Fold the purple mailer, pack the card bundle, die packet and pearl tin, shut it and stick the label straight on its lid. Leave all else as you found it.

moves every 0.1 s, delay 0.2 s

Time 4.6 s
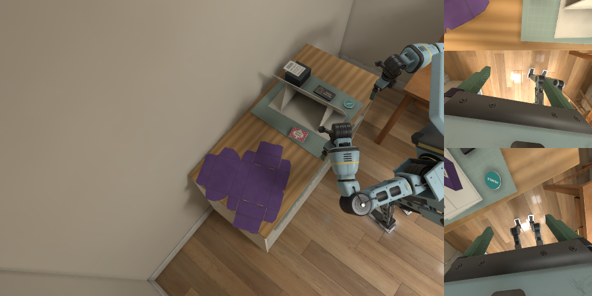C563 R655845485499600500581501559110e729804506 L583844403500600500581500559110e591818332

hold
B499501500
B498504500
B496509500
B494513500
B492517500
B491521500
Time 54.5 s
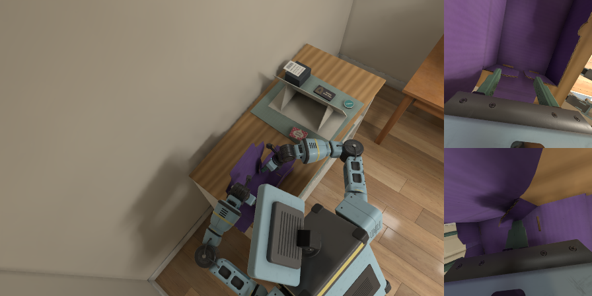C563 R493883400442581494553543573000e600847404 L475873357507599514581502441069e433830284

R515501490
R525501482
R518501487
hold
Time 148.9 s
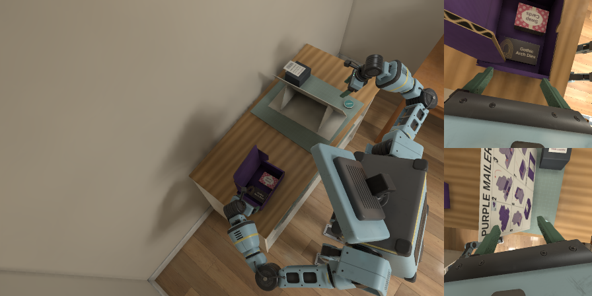C563 R607822478467593515538498593078e684811443 L478873352527589538581500442100e498827263

R518546520499499499500e512511484
R517545519499499499500e509509487
R518546518499499499500e508508488
R519546518
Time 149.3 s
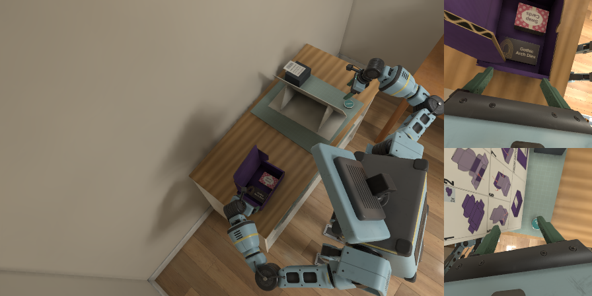C563 R614840486468594512536500593078e690815436 L478873352527588538581500442100e498826263

R517547517
R514547515500500500500e503506494
R510549511e501508496
R506547506e500508497
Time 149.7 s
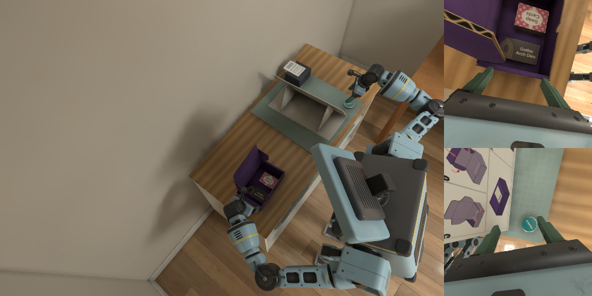C563 R623864495468594511535500594078e693818432 L478873352527588538581500442100e498827263

R502529502e500505498
R500509500
R499501500
hold
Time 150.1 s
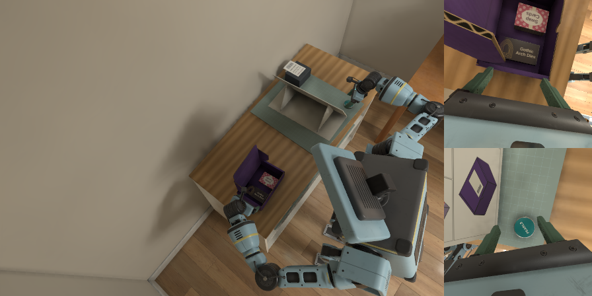C563 R624874496468594512535500594078e693820432 L478873352527588538581500442100e498826263

hold
hold
hold
R498499500
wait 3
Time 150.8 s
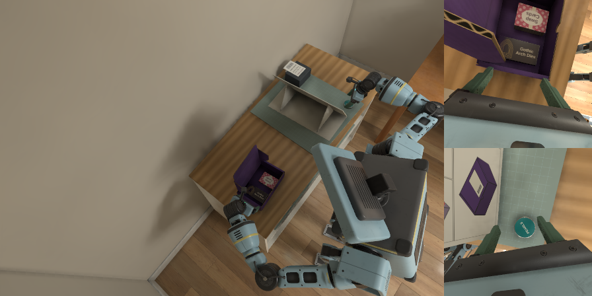C563 R623874495468594512535500594078e692820432 L478873352527588538581500442100e498826263

R505512503500500500496
R510524505
R508530504500500500497e499506499
R504528502e498507500
R502518501e498504501
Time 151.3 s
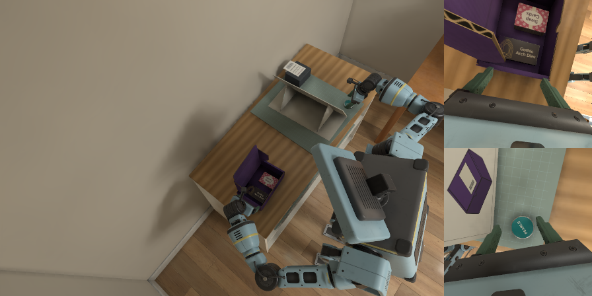C563 R626881497468594512535500594071e692821431 L478873352527588538581500442100e498827263

Re499501501
hold
R500504500499500499496
hold
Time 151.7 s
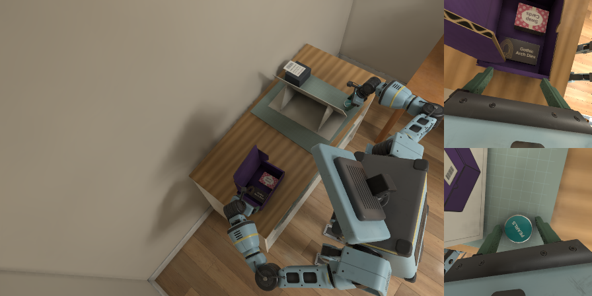C563 R627886497468594512535500594071e692822431 L478873352527588538581500442100e498827263

R500504500499500500496
hold
R499504499499500500496
hold
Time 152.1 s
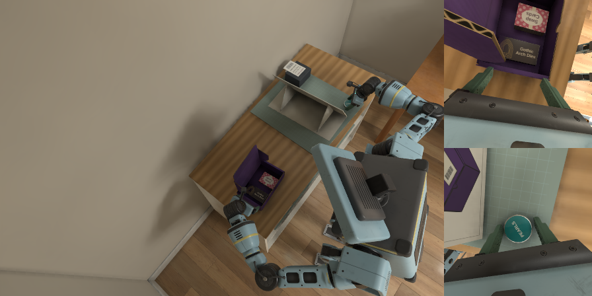C563 R627886498468594512535500594063e692822432 L478873352527588538581500442100e498827263

R499504499499500500496
hold
R499504499499500499496
hold
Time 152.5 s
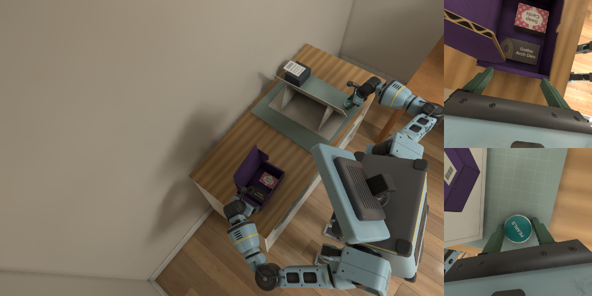C563 R627886498468594512535500594057e692822432 L478873352527588538581500442100e498827263

R499504500499500500496
hold
R500500500
R499483500e502498498
R499466500e503495498
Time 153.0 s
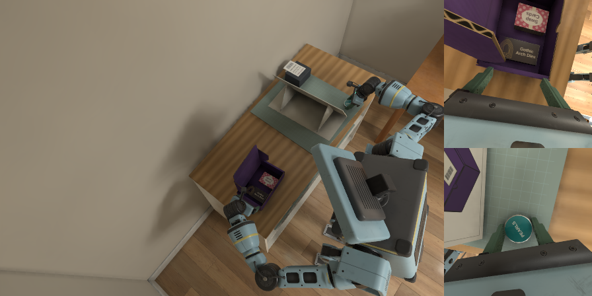C563 R627886497468594512535500594055e692822432 L478873352527588538581500442100e498827263

R499474500e502496499
R499491500
hold
hold
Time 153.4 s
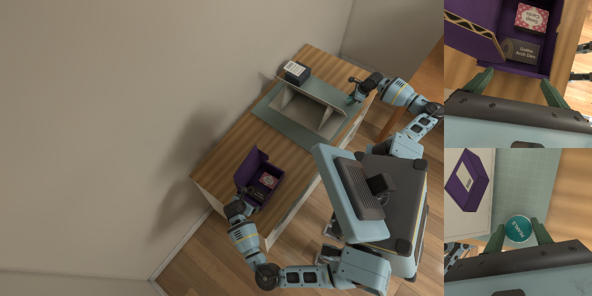C563 R627876497468594511535500594055e693820431 L478873352527588538581500442100e498827263

hold
hold
hold
R500501500
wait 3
R496478500
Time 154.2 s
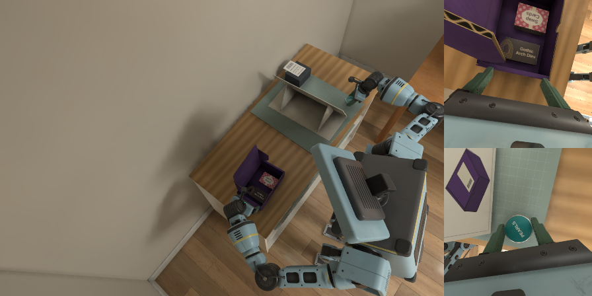C563 R627876497468594511535500594055e693820431 L478873352527588538581500442100e498827263

R491455499e499493504
R482449496500501500500
R474452495
R469455495500501500500e488490518
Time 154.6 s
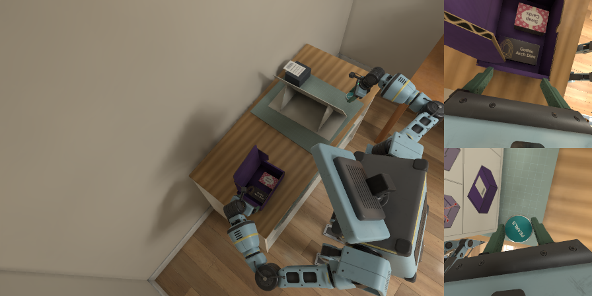C563 R623861496468594512536500593055e692818433 L478873352527589538581500442100e498827263

R467457495499502501500e485492520
R467457494499502501500e483491521
R468457494500502501500
R468458494500502501500
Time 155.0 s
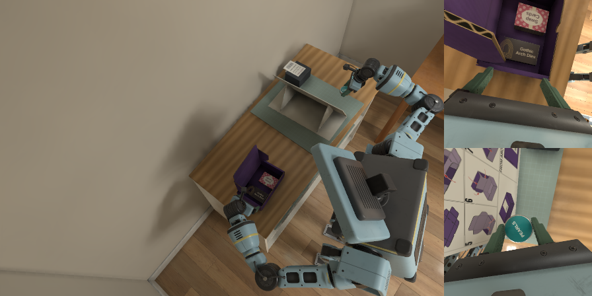C563 R609841493467594512538501592055e685813441 L478873352527589538581500442100e498827263

R467458493500502501500
R467458493500502500500
R466459491499502500500
R465462487499502501500
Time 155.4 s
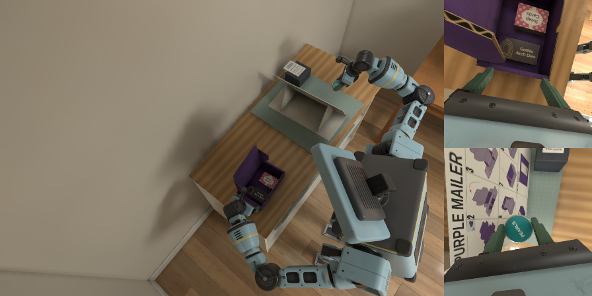C563 R596822489467593514541501591055e675806450 L478873352527589538581500442100e498827263

R464465481500502501500
R462471474500502501500
R462477469500502501500
R464485464500502501500
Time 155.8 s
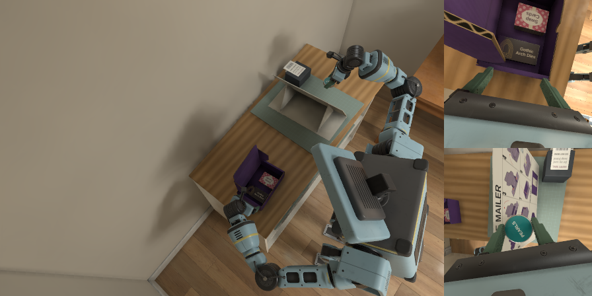C563 R578805477466593514545503589055e661799458 L478873352527588538581500442100e498826263

R465492460500502501500
R467497457499502500500
R469501456499502499500e473485506
R469504456500502499500e473484505
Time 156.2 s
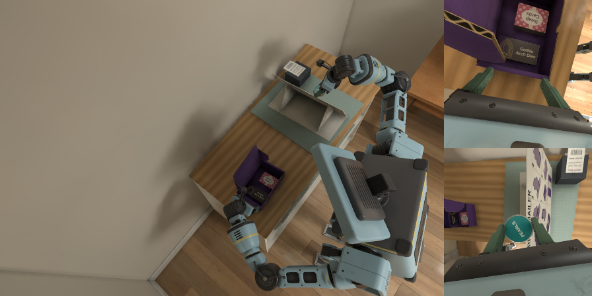C563 R565802458466593515548503588055e649793461 L478873352527588538581500442100e498827263

R469506456500502500500e468484504
R470511456499502499500e466485503
R470513456499502499500
R471518458500502499500
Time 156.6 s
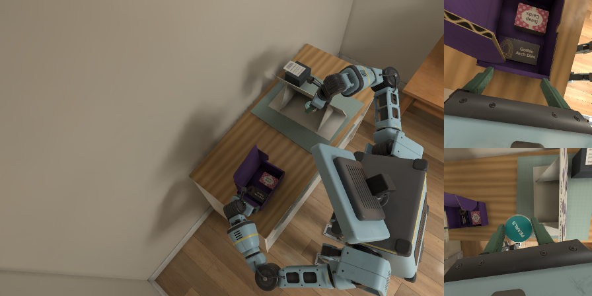C563 R554804440468593517550502586055e635786462 L478873352527589538581500442100e498827263

R472522459500502499500
R473525460
R474528462500502500500
R476531464500502499500e457497491
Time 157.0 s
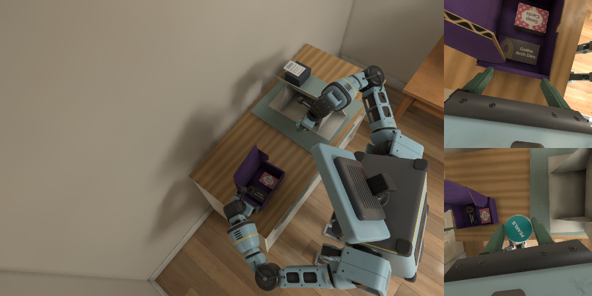C563 R543814421469594518553501585055e616782461 L478873352527588538581500442100e498826263

R476534465499502499500e457500489
R477534466499502499500e458503488
R477535466500502499500
R476535467500502500500
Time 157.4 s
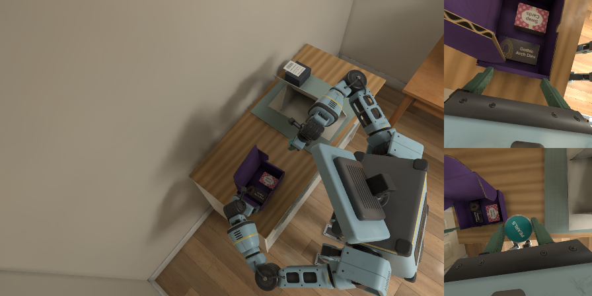C563 R533828404472594519556500583055e596782455 L478873352527588538581500442100e498827263

R475536468500501500500
R472537472
R469538477
R466538486e472518481
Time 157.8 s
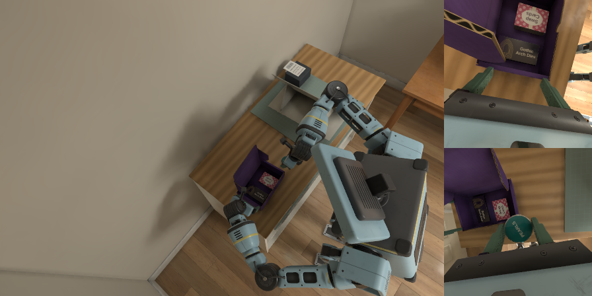C563 R521846388473594520557499582055e578788445 L478873352527588538581500442100e498827263

R464539493e476519481
R464542499e481523484
R467544501e484525485
R476548502e488528488
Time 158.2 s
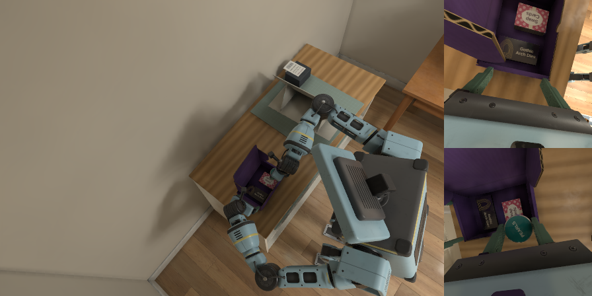C563 R508862384473594520557499582055e567797436 L478873352527589538581500442100e498826263

R484548502e492528490
R491538502e496521494
R497523502500500500510
R500511501
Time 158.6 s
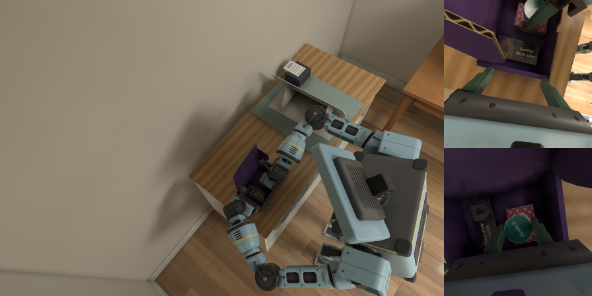C563 R500882384473594520557500582055e563808431 L478873352527588538581500442100e498827263

hold
hold
R500503502
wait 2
R500490502
R500477502
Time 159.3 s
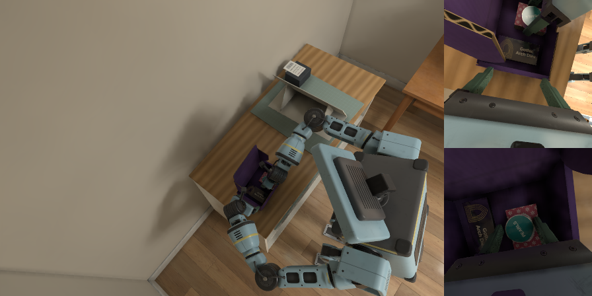C563 R500883384473594520557499582065e562810430 L478873352527588538581500442100e498827263

R499468501
R500469500500499500500e502481503
R499469501501495500500e503479504
R499470500504489501500e504479504
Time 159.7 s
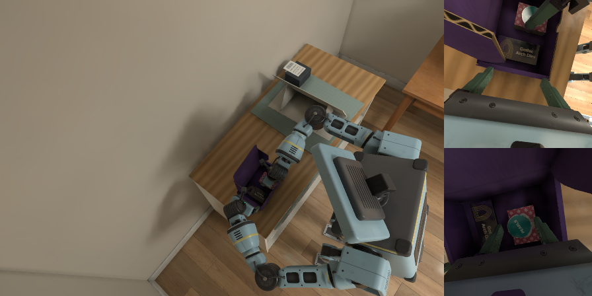C563 R501871384472594519557500582065e563803432 L478873352527588538581500442100e498827263

R500470500507479501500
R499469500509471501535
R499471500511468501500
R498471499511467501500e510476506
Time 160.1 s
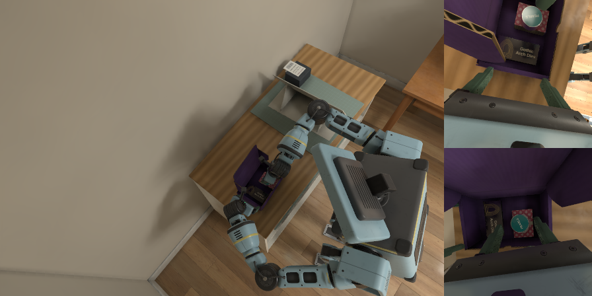C563 R501859384466592519536494593065e566794435 L478873352527588538581500442100e498826263

R498470499511466501500
R498470500511467501500
R497470501511467501500
R495470502511467501500
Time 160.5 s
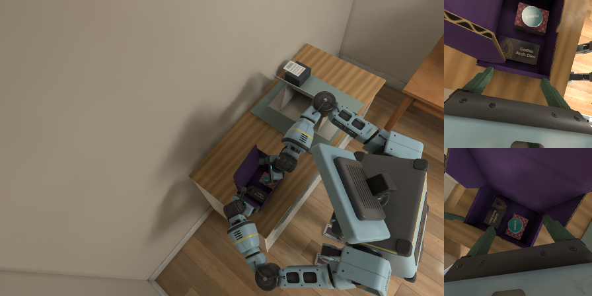C563 R501845383454588514486477596100e571785438 L478873352527588538581500442100e498826263

R493471504511467502500e516486509
R491472505510467502500e515487508
R487475508509472501500
R482478511507478501500
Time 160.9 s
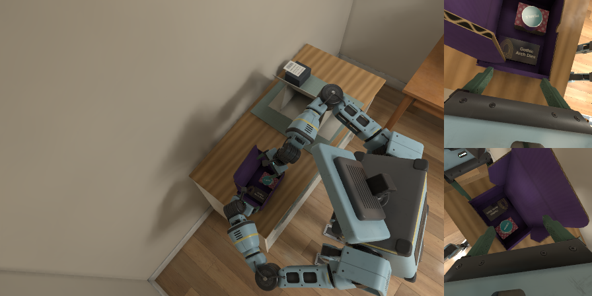C563 R499832384447585504443461573100e577779442 L478873352527588538581500442100e498827263

R478487513504487500500
R475494516
R476506515
R478516514
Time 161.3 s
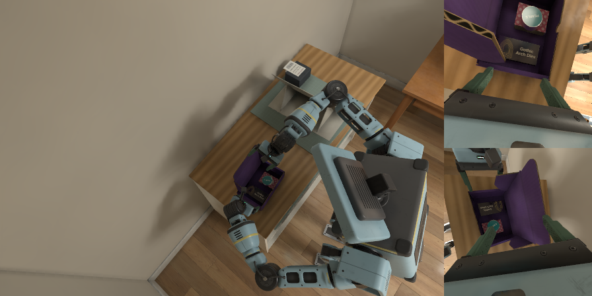C563 R489824390446584496426455551100e577778442 L478873352527588538581500442100e498827263

R482523511
R486525508e494510498
R492516505
hold
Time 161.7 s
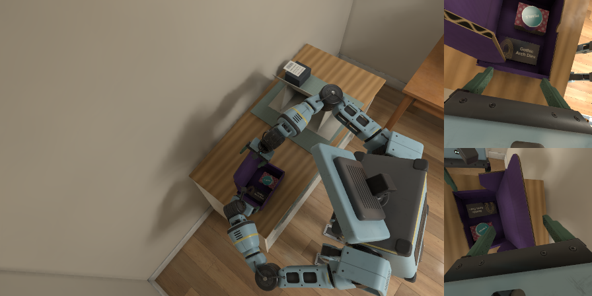C563 R481832394446584496426456551100e574784441 L478873352527588538581500442100e498827263

hold
hold
R499501500
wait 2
R504501499506500507475 L500511500
R508501498511500514460 L500513500
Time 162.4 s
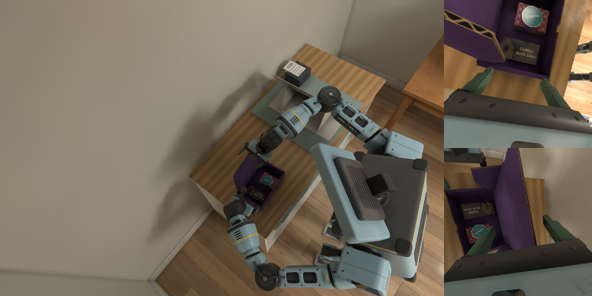C563 R480833394446584496427455551100e573784440 L478873352527588538581500442100e498827263

R507502497512499516460
R504503497512499515460
R503506498512500515461
R501506498513500516460
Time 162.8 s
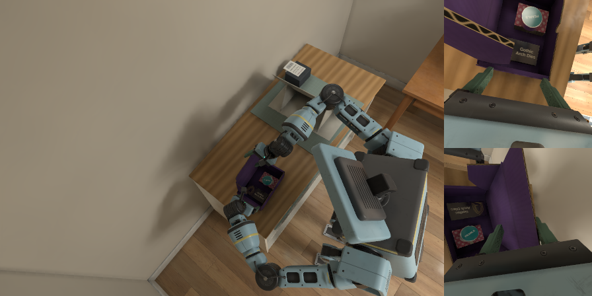C563 R484833393425565510443428540043e577784443 L478873352528588538581500442100e498827263

R500509500513500516490
R498508501514500517490e493516498
R497506502516500519495e491517496
R496506502517500521487e489522494
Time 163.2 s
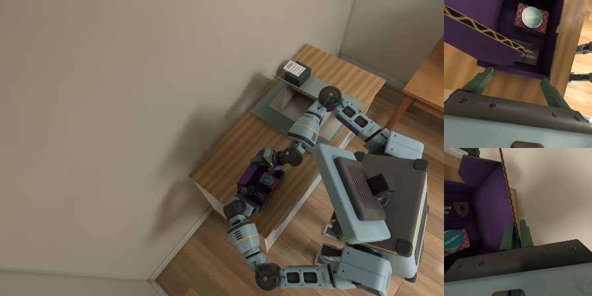C563 R485834392412544519462412527013e575790443 L478873352528588538581500442100e498827263

R494505504517501522500e489525494
R494506505518501522500e487528490
R494508505519501522500e487526489
R494509504518501521500e487524487
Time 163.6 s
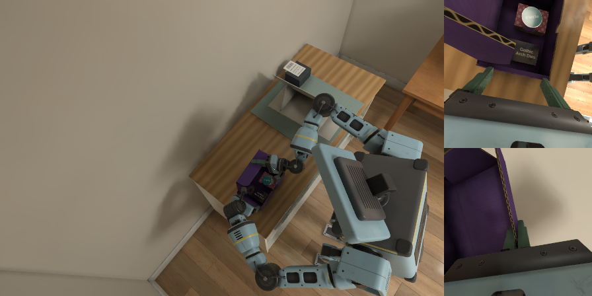C563 R484835393403499525501400500003e571800441 L478873352528588538582500442100e498827263

R496508503510501511500
R498508501502501501538
R501506499494501492500
R505500496489501486536
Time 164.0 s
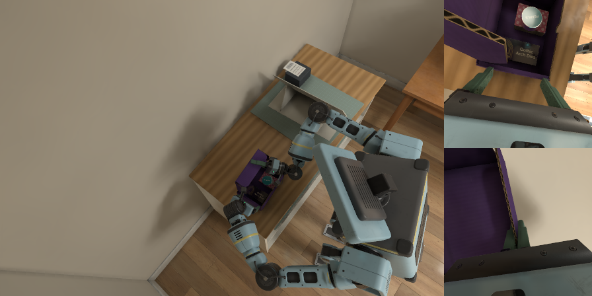C563 R484837393404483524515402490019e568806437 L478873352528588538582500442100e498827263

R514493488491502486500e503483504
R521489481493504488500e497484498
R522486478492506485500
R518484480490507481500
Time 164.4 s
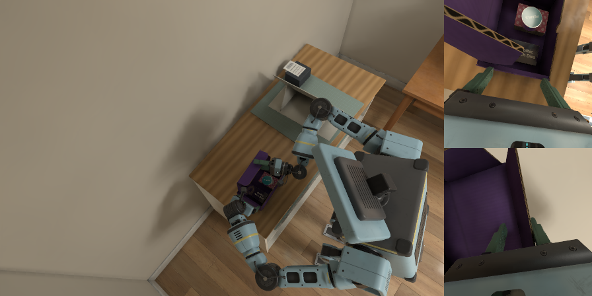C563 R492833387404507528494400503048e569800439 L478873352528588538582500442100e498827263

R511479482489508479500
R502474484490508479500
R490472487489508479500
R479475492488508478500e487478480
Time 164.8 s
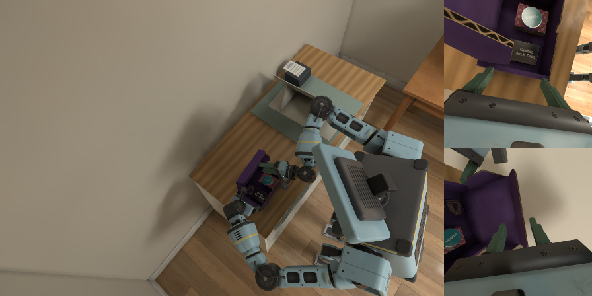C563 R497824380414537535467407517048e566792434 L478873352528588538582500442100e498827263

R469490500488508478500e485487478
R462505505489508479500e483498477
R461513509489507481500e483504477
R464514510490506483500
